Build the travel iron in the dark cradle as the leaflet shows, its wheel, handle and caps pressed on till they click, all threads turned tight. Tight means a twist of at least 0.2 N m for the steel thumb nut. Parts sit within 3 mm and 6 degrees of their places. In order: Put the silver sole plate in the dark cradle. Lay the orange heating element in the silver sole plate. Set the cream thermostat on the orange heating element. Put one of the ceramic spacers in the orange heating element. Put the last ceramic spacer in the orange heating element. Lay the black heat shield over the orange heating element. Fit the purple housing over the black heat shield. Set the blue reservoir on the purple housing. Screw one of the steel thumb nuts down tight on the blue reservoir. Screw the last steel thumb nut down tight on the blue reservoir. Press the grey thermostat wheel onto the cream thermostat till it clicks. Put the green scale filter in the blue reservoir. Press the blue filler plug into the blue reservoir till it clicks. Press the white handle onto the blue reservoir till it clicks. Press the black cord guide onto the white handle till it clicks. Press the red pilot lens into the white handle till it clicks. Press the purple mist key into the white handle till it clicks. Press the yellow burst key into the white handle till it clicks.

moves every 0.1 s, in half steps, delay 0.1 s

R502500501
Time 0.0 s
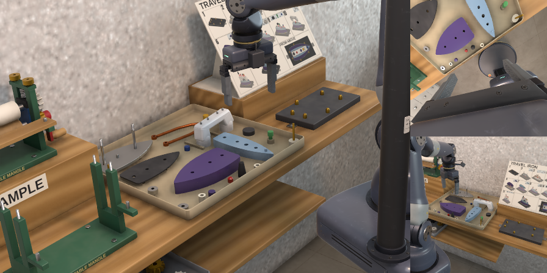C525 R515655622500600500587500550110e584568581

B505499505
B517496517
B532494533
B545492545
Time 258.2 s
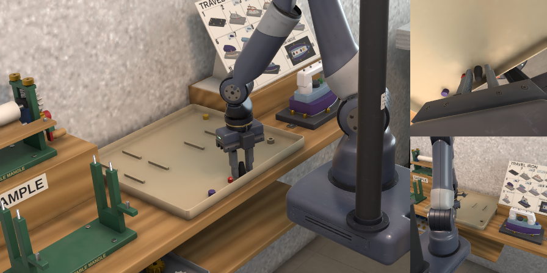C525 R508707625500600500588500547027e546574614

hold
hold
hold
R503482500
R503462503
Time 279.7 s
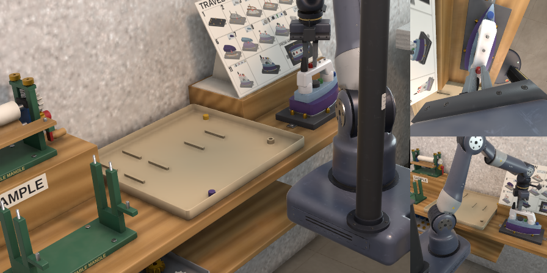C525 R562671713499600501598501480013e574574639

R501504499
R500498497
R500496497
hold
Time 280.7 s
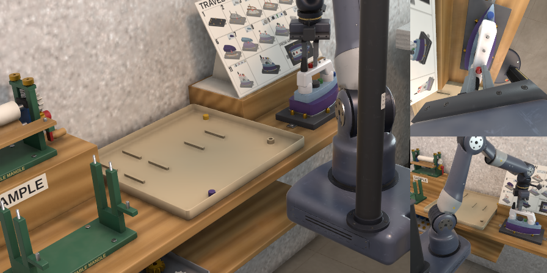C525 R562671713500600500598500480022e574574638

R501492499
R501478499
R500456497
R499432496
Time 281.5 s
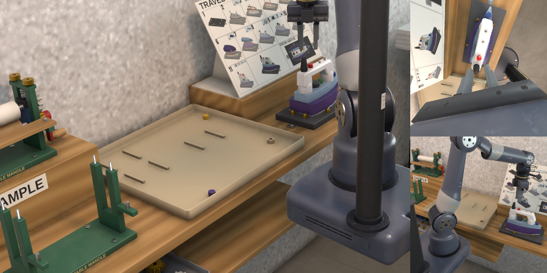C525 R559657709500600500598500481029e574571630

R444528417500490500500
R442532413500488500500
R442532413499488501500
R444532415499488501500
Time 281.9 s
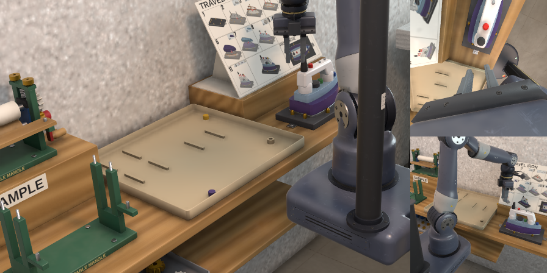C525 R548661692500600501599500489029e574569619

R442532413499488501500
R444530415500488500500
R442530413500488500500
R442530416499488501500
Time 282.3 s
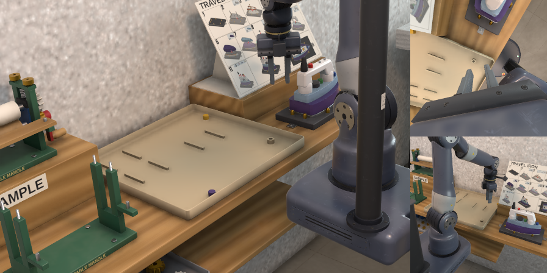C525 R535668673501600500600499498029e574567611

R444532415499488501500
R444532415499488501500
R441532415499488501500
R442530416499488501500
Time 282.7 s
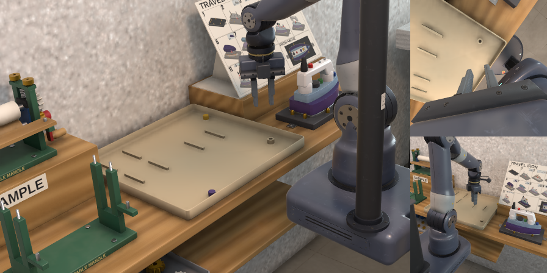C525 R523675654501600500600499507029e574567608

R441532415499488501500
R444530417499488501500
R444530417499488501500
R441532415499488501500
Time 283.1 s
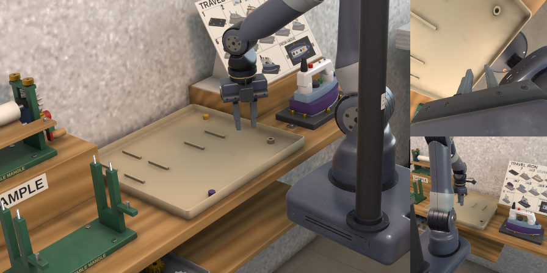C525 R511682636500600500599499516029e568568609

R439532413499488501500
R441532415499490501500
R442530419499490501500
R447528423499490501500
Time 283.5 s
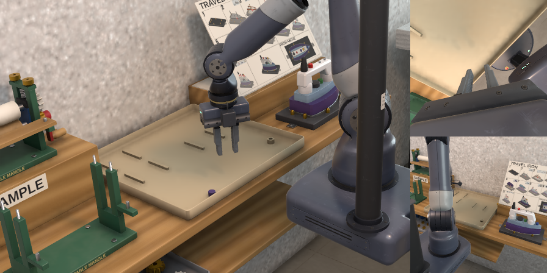C525 R498689616500600501597500525029e557570607

R457528438499490501500
R474528466
R489522489
R497510497
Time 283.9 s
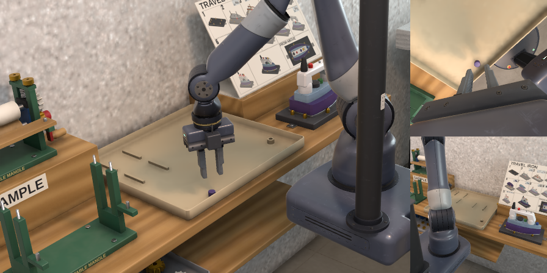C525 R490695603500600501595500531029e546573604

hold
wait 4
R501500501
R501500504
hold
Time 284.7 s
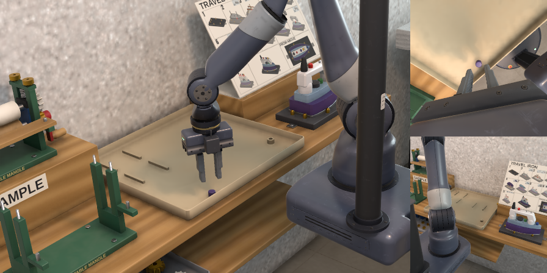C525 R489697603500600500595500531029e544574604

hold
hold
R503512500500492500500
R503528500500486500500
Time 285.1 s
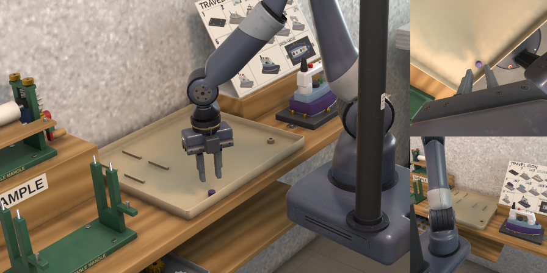C525 R489697603500600500595500532029e544574604

R503534500500488500500
R501532499500492500500
R503526500
R501522501
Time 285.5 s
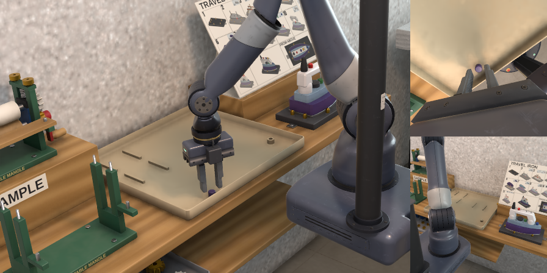C525 R489704603500600500592500539029e539576604

R501514501
hold
hold
R501500501500500500480
hold
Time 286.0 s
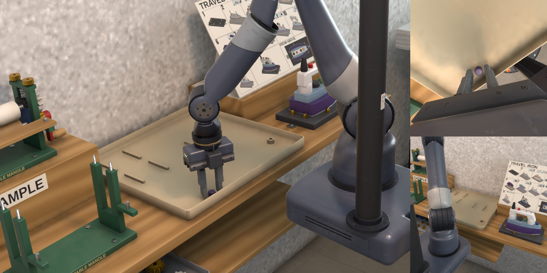C525 R489707603500600500592500539029e536578604

hold
hold
R503498500
hold
hold
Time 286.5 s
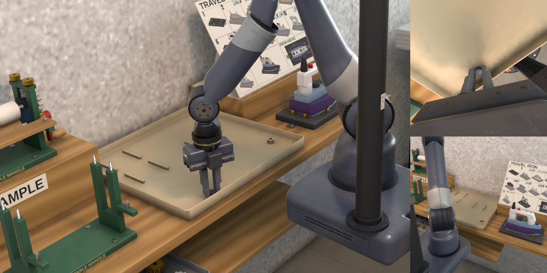C525 R489707603500600500592500539017e536578604

hold
R501482501
R503464503
R506444506
R511434511
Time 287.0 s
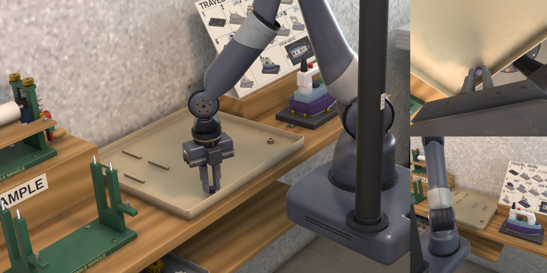C525 R489703603500600500592500539017e539576604

R530434529500502500500
R552448550500506500500
R566460567500506500500
R570468571500506500500
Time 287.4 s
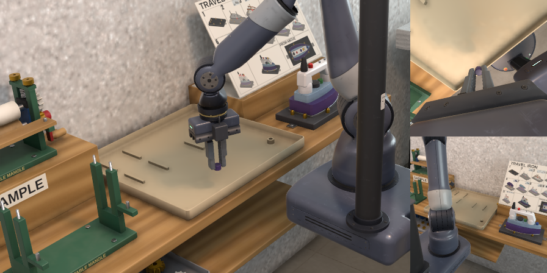C525 R495690609500600500593500537017e554571605

R557476559500506500500
R544482546501506499500
R533486538
R533486538501504499500
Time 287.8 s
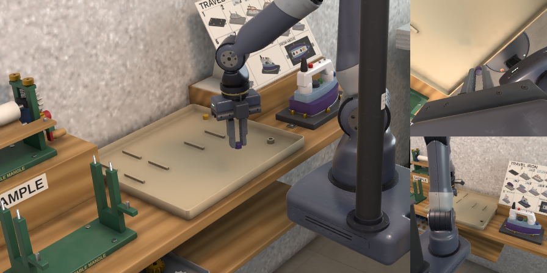C525 R507685622499600500594501533017e567568607

R546480553500506500500
R560474570500506500500
R568470580500506500500
R568470585501508499500
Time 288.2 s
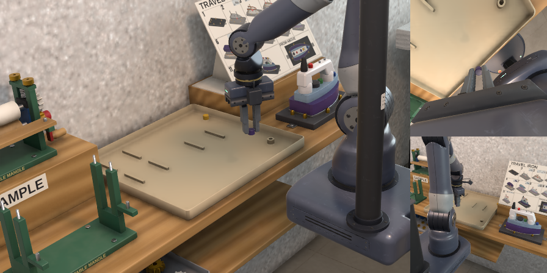C525 R517680634499600499595501530017e575567605

R568470588501508499500
R565470588501508499500
R562470588501508499500
R562468591501508499500
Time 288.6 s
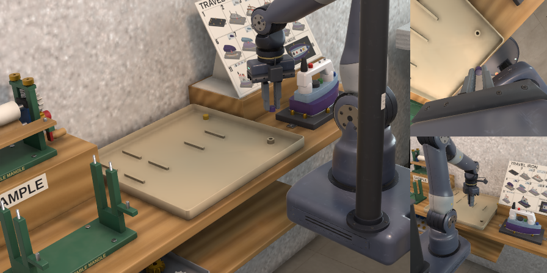C525 R531674652499600499597501524017e580567603

R561470590501506499500
R561470593501506499500
R556470594500508497500
R556468597500508497500
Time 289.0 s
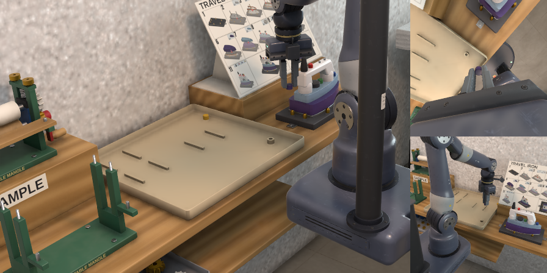C525 R544667671499600500598501519017e578567606

R552470593501508499500
R548472588501508499500
R536480569
R525486549501502499500
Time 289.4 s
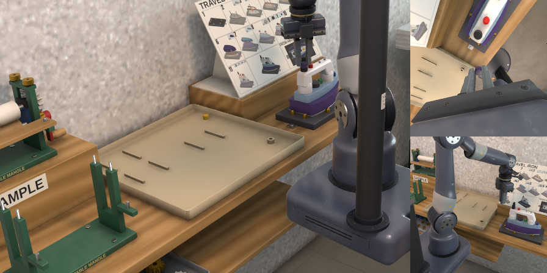C525 R555660692500600499599500513017e576568617

R522486544503504500500
R523484548500504500500
R532476567500506500500
R539470583500506500500
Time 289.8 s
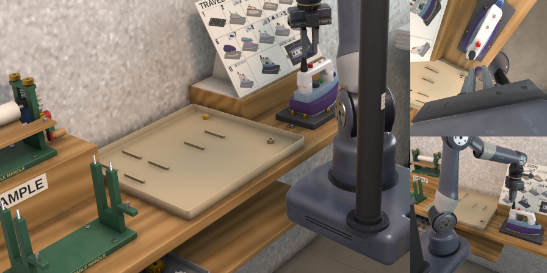C525 R561657702500600500599500510017e575570625

R539478583500506500500
R532496570500506500500
R520532542
R510564521
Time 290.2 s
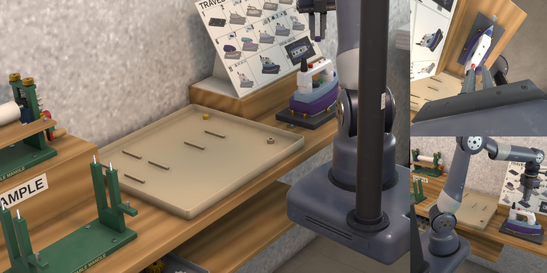C525 R568653719500600499600500506017e576574638

R503562506
R500544500
R500522497
hold
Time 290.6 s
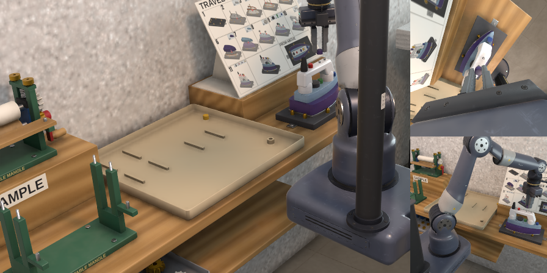C525 R570665723500600499600500505017e576577644

hold
hold
hold
hold
R500498497
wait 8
R499508499
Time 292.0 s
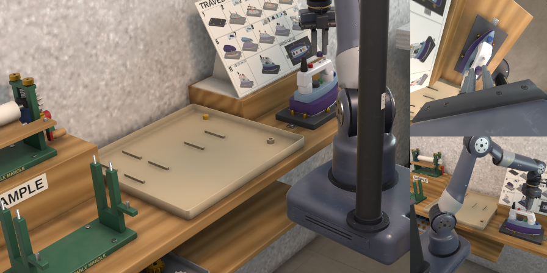C525 R570666722500600499600500505017e576577644

R500514497
R500518497
R501516499
R500514500
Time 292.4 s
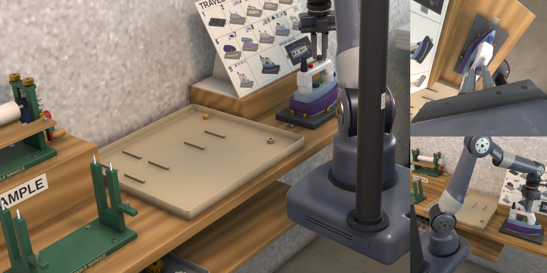C525 R569669722500600499600500505017e576577645

R500512500
hold
hold
R501508499
R501514499
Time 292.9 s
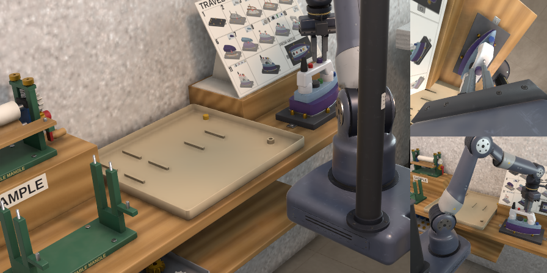C525 R569671722500600499600500505017e576577646

R500516500
R500520500
R500524500500500500500
R500528500
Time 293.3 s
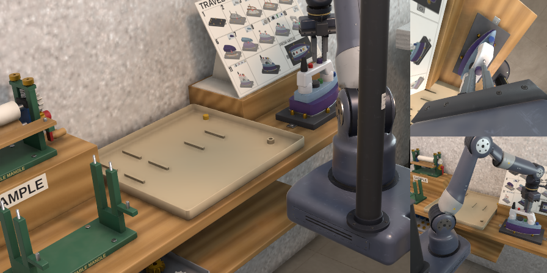C525 R569671722500600500600500505017e576577646

R500530500
hold
hold
hold
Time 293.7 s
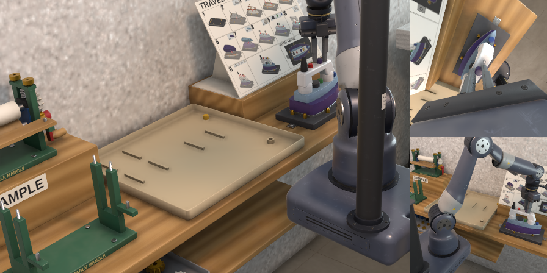C525 R569671722500600501600500505017e576577646

R500520500
R501512499
R500504497
R500498497
R500496497
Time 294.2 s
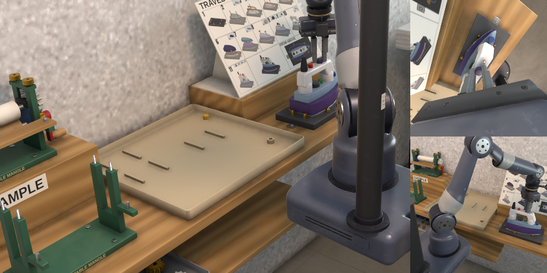C525 R569671722500600500600500505017e576577645

hold
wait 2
R499496499500500500513
hold
hold
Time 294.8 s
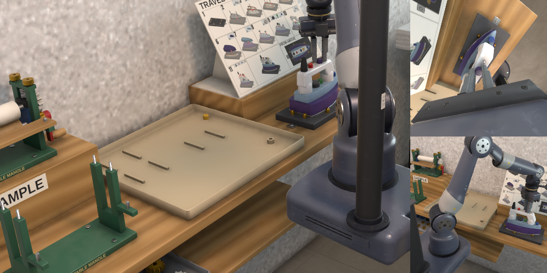C525 R569671722500600500600500505022e576577645

R501500499
R501492499
R501476499
R490464499501502501500
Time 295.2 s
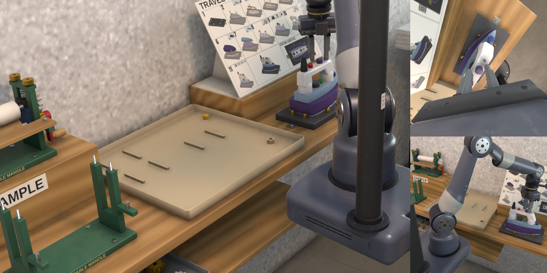C525 R569669722500600500600500506030e576577645

R472462500503506500500
R446476498506510500503
R419502491508514500500
R408524477511516500500
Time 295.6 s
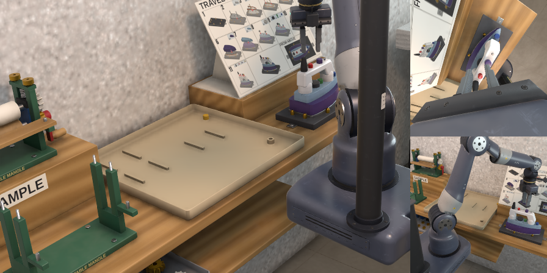C525 R561663721500600503600500500033e574576642

R413530457511516500500
R420530439511516500500
R428528430511518500500
R434528427511518500500
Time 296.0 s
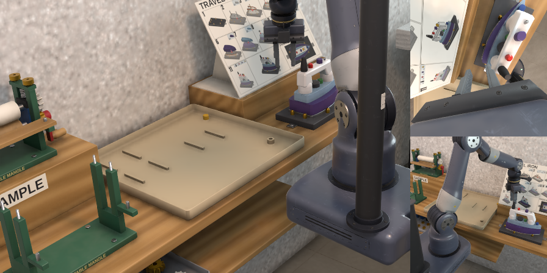C525 R542670711502599512599500487033e568573635

R432528423510516498500
R431528422510516498500
R432528426510516498500
R428530430510518498500
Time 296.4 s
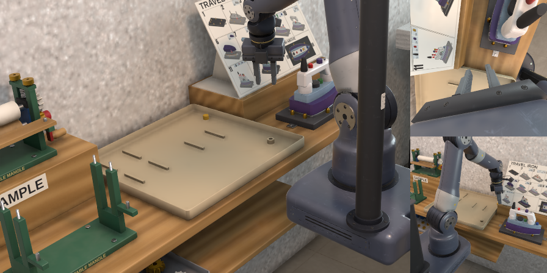C525 R527676695505598519597500475033e565571627

R423530439511518497500
R417530462511518497500
R408532486511518497500
R408532520510518496500
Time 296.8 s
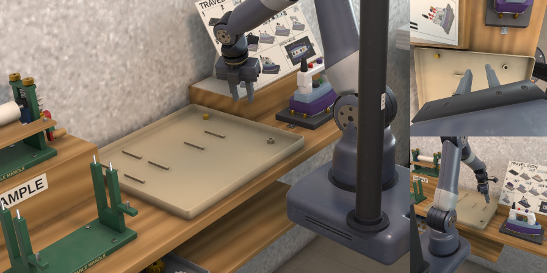C525 R510683684511596527593500462033e556573625

R419530549510518496500
R430530572510518496500
R446528584508516497500
R457528593510516496500
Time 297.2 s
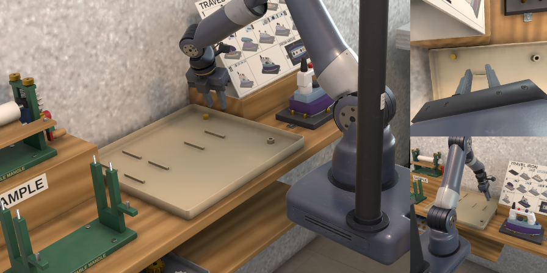C525 R492690695519593532587499450033e538583635

R467526591510516496500
R474522578508514497500
R485514555506510497500
R493506530
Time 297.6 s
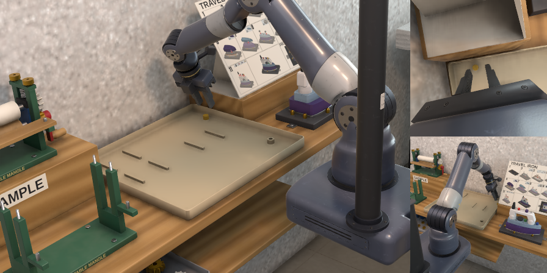C525 R485696713526590534580500441033e527597646

R499500513
hold
hold
hold
hold
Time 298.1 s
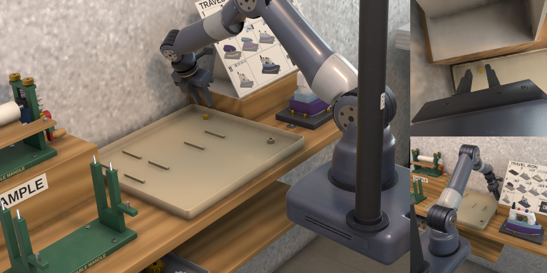C525 R484696716526590535580500440033e525600649

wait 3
R503512497
R503528497
R501532499
R501530499
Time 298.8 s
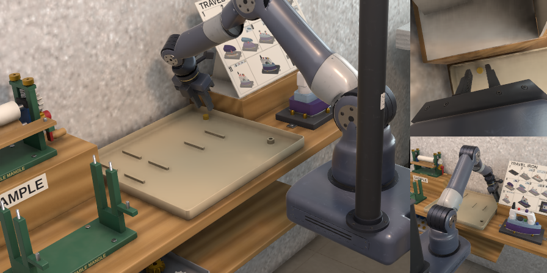C525 R484700715526590535580500440033e524601650

R503526497
R501522499
R503512500
R503504500
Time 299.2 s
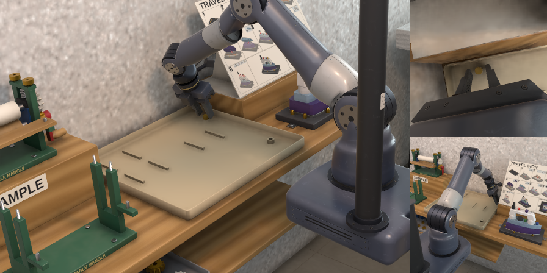C525 R484706715526590535580500440033e523604651

hold
R501498499501500501475
hold
R501498499500500500500
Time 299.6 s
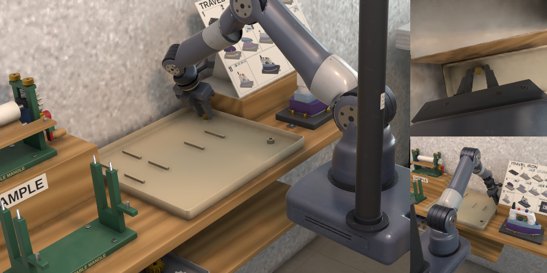C525 R484706715526590535580500440024e523604651

hold
hold
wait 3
R503482500
R503462500
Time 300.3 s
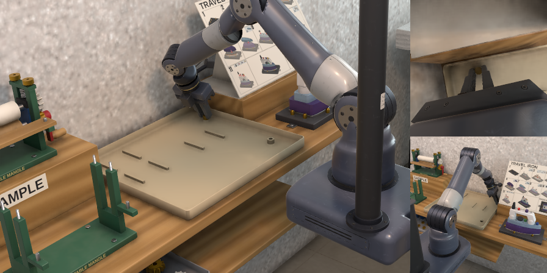C525 R484706715526590535580500440017e523604651

R503440500
R503428500
R501422499
R501422499
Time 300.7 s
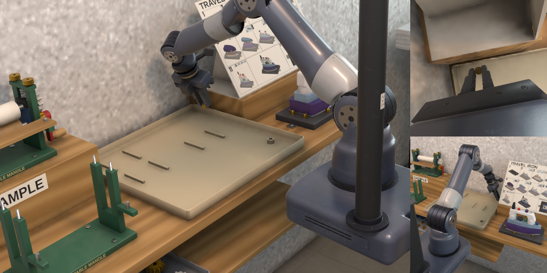C525 R484695715526590535580500440017e526599648

R501422501
R503420500
R503422500
R503422497
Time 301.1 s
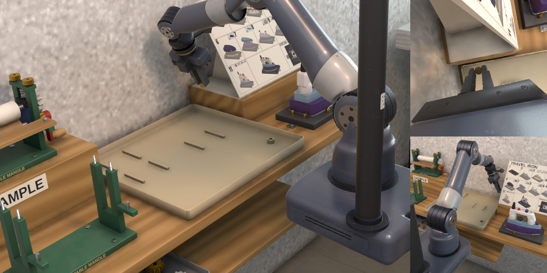C525 R484678715526590535580500440017e530593645

R508428494
R518438484500502500500
R540460461
R564482440500502500500
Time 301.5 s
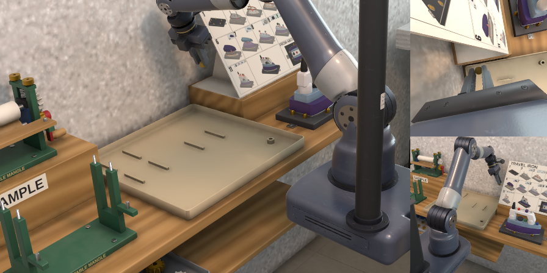C525 R486662714526590535580500440017e534588641

R581490428500502500500
R590492428
R595492434500504500500
R602490441
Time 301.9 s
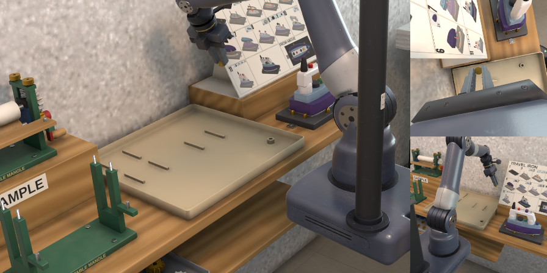C525 R501660700526590535579501439017e548577630

R607490456497504500500
R610492470
R612492489
R612492506500504500500
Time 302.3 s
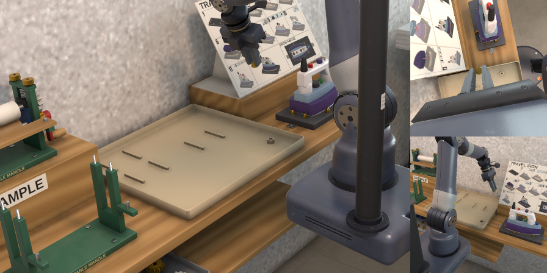C525 R524658690527590534578501437017e564569618

R608492527
R605492544
R596492559499502499500
R589492572499504499500
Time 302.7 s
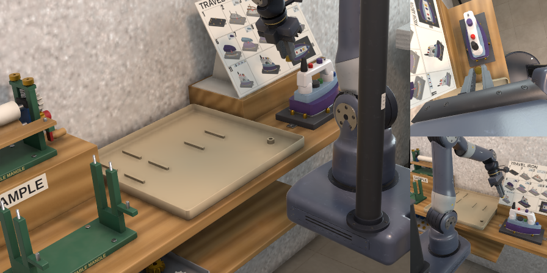C525 R548656695527591533577501436017e574568612

R579490582
R569490587501502499500
R563490590501502499500
R556494588501502499500
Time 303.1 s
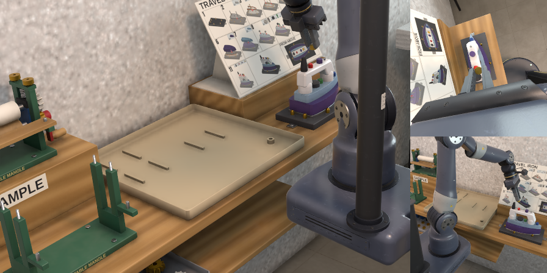C525 R565655712527591532575500434017e574569619

R542520569
R522548541500502500500
R509554520
R503544506
